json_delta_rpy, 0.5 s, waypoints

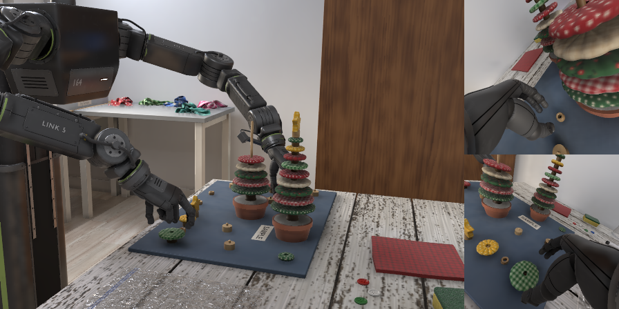R 444 -232 61, -6 33 -94, 98 17 0, 66, tips 13 1 105, 20 79 106, 5 79 105, -9 34 56, -18 33 50. L 610 74 50, -3 -12 -99, -86 50 -3, 25, tips 13 -21 105, 20 -58 105, 5 -58 105, -8 -33 55, -18 -33 50. Base. Camera 843 -1085 409, -29 93 -22, 95 30 1

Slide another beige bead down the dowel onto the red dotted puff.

{"right": {"position": {"x": 0.2, "y": 0.1, "z": -0.1}, "index": {"index_x": 0.0, "index_y": 0.2, "index_z": 0.7}, "middle": {"middle_x": 0.0, "middle_y": 0.2, "middle_z": 0.0}, "ring": {"ring_x": 0.0, "ring_y": -0.4, "ring_z": -0.1}, "little": {"little_x": 0.2, "little_y": 0.0, "little_z": 0.2}}, "left": {"position": {"x": -7.7, "y": -14.2, "z": -26.8}, "grip": 0.30, "thumb": {"thumb_x": 0.0, "thumb_y": -1.4, "thumb_z": 0.0}, "index": {"index_x": 0.0, "index_y": 1.5, "index_z": 0.0}, "middle": {"middle_x": 0.0, "middle_y": 1.5, "middle_z": 0.0}, "ring": {"ring_x": 0.0, "ring_y": 0.0, "ring_z": -0.3}, "little": {"little_x": 0.3, "little_y": 0.0, "little_z": 0.1}}, "base": {"forward": -0.1, "left": 0.1, "turn_left": 0.0}}
